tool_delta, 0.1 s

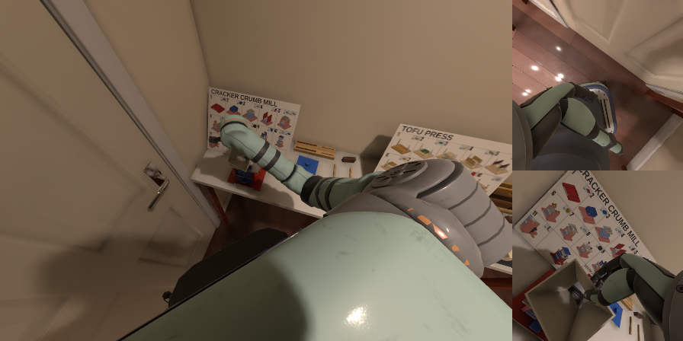R -38 509 434, 2 100 0, 29 -1 96, 10, tips 13 24 105, 17 51 105, 4 43 105. L -261 945 -19, 34 51 79, 25 -86 44, 81, tips 13 10 103, 18 -89 104, 3 -90 105. Base. Head -29 57. Camera 1562, 0 84 54, 100 0 0

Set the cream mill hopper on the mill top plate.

R500500500500500500492t499506500i500495500m500499500 L500500500t500500500 B500500500
